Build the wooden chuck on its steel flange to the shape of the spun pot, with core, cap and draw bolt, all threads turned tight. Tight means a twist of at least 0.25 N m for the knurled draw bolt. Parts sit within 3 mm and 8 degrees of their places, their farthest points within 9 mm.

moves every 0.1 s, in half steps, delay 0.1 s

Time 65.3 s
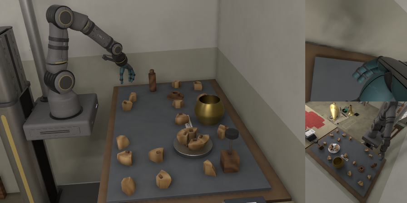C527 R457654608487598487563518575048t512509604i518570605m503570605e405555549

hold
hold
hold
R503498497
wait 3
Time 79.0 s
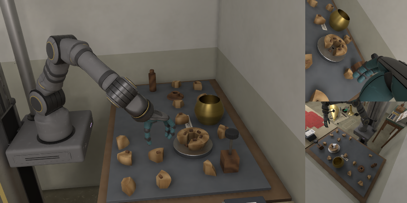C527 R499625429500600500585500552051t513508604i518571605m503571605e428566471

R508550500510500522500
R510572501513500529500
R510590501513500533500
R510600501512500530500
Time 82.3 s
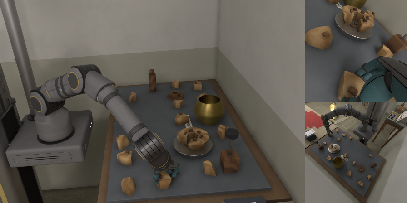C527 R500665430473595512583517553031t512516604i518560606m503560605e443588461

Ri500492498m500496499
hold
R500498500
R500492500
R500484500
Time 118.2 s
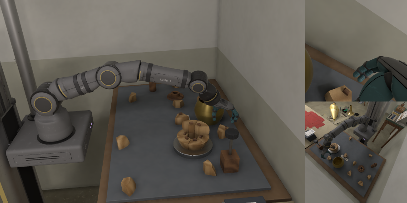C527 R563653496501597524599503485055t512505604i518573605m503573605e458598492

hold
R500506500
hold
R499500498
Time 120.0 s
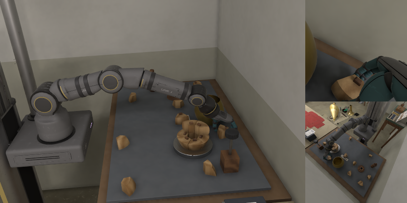C527 R563665496502597525598502483043t513511604i518566605m503566605e459602492

Rt500502500i500499500m500499500
Rt500506499i500497499m500499499
Rt500511499i500495499m500498499
Rt501512499i500493499m500497499
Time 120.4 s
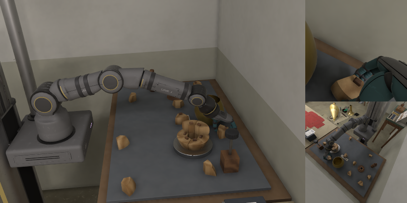C527 R563665496502597525598502483040t513512604i518565605m503565605e459602492

Ri500492499m500495499
hold
hold
R500492500t500512498
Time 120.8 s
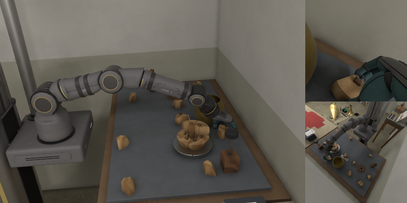C527 R563665496502597525598502483039t513513605i518564605m503564605e459602492

R498482499
R495462496500496500500
R490442493500494500500
R477418485500486500500
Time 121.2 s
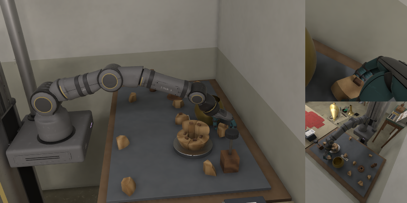C527 R563662496502597525599502483039t512513605i518564605m503564605e459601492

R463402477500478500500
R445398468500468500500
R434404460500460500500e455424460
R425424456499454502500e456434458
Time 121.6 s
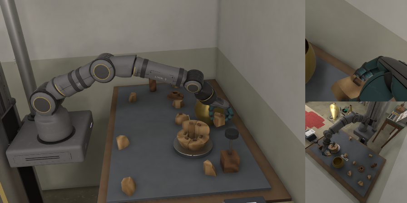C527 R556646492499597524600502497039t512513605i518564605m503564605e454590489

R422442453501452502500e458450457
R420464452501452502500
R420482452502452501500
R420494452502452501500
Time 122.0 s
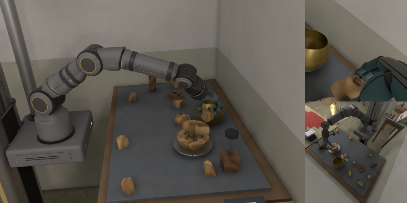C527 R543637484492597523597502524039t512513605i518564605m503564605e447580482

R420500452501452502500
R425506456501454502500
R432516460499458502500
R445532468499466502500t502512498
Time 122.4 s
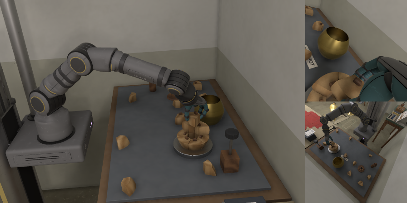C527 R529637477486597520587502549039t512513605i518564605m503564605e442576475

R459542476499476502500
R475540487500486500500
R488530492
R496516499500498500500
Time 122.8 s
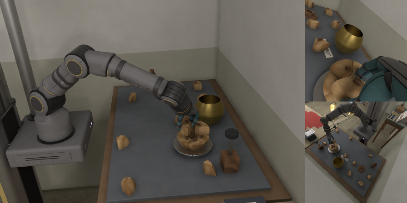C527 R523643473483597518579503561039t513513604i518564605m503564605e440577471

hold
hold
hold
R500506500
R500512500499500502500
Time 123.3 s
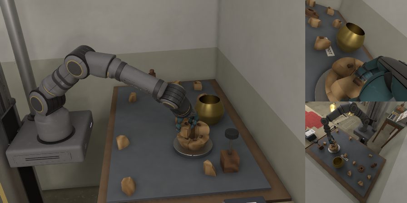C527 R522644473483597518579503561039t513513604i518564605m503564605e441577470

R499518502
R501518502
R501518502
R502516501
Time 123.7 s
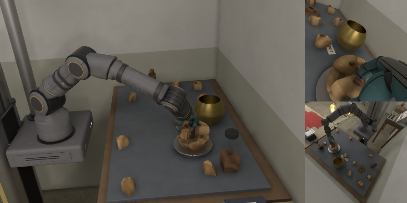C527 R522647473482597518579504561039t513513604i518564605m503564605e441578470

R500514500
R500512500t500512498
R500512500
R500510500
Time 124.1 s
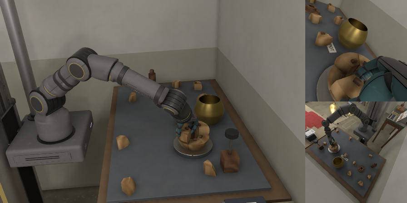C527 R522650473482597518579504561039t513513604i518564605m503564605e442579470

R500510500
R500510500
hold
hold
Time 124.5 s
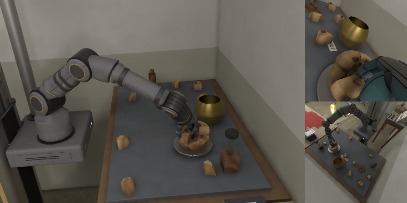C527 R522652473482597518579504561039t513513604i518564605m503564605e442579470

hold
Rt500506500i500496500m500498500
R500500500t500499500i500499500m500499500
Ri500501500m500501500
Rt500499500i500502500m500502500
Rt500499500i500503500m500503500
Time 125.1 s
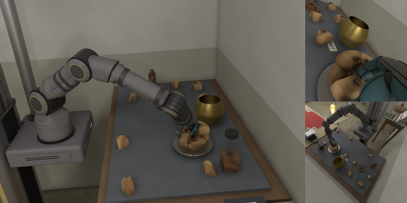C527 R522652473482597518579504561042t513511605i518565605m503565605e442579470

R500498500t500498500i500503500m500503500
R500492500t500494500i500507500m500507500
R500482500t500495500
R500466500
R500448500t500499500
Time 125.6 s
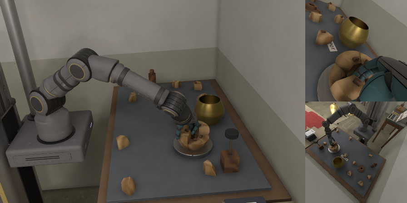C527 R522651473482597518579504561052t513507605i518572606m503571605e442579470

R504438509498500499500
R507440519499502498500
R516454540499504496500
R523470558500508494500
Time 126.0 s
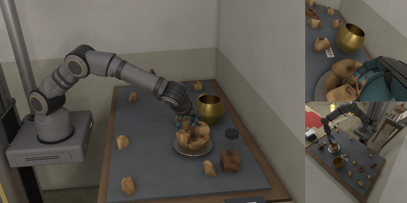C527 R523642474482597517579504561055t513505605i518573605m503573605e440576472

R532484584498512491500
R539494603497514489500
R544498616496516486500
R547500621496518486500
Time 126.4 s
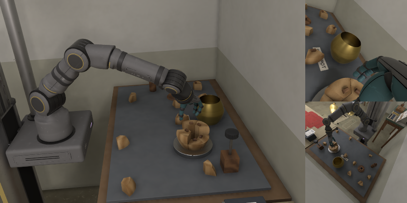C527 R528638486488598517583501556055t513505605i518573605m503573605e440573477

R546498623494518486500
R547498626496518486500
R547498626494518484500
R547498626494518484500
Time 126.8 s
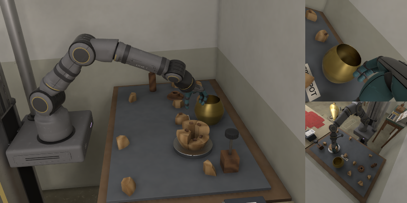C527 R536638507497599514588496547055t513505605i518573605m503573605e441572486

R547500626494518486500
R547500626494516486500
R548500624494516486500
R545502619494516486500
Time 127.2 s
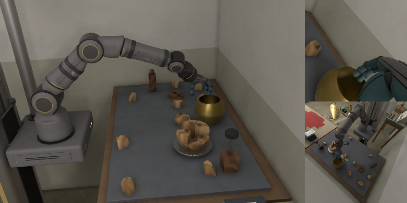C527 R545638528506599511592490538055t513505605i518573605m503573605e444574499

R540510607495516488500
R534522593494514490500
R526540570496510493500
R517554549498506493500
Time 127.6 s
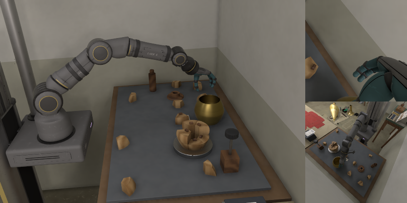C527 R552640547514599506594485530055t513505605i518573605m503573605e447583514

R509562526499504496500
R506560510
R502548501
R501534498
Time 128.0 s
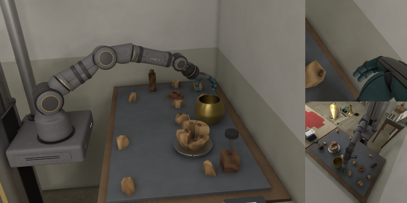C527 R555649554517599504595483527055t513505605i518573605m503573605e450591519

hold
hold
hold
hold
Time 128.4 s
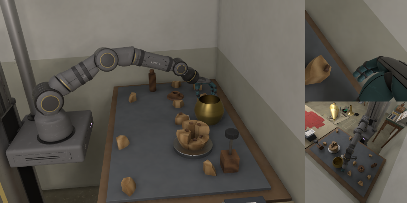C527 R555654554517599504595483527055t513505605i518573605m503573605e450592520

hold
hold
R501498496
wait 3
B500501500
B500507500
B501519500
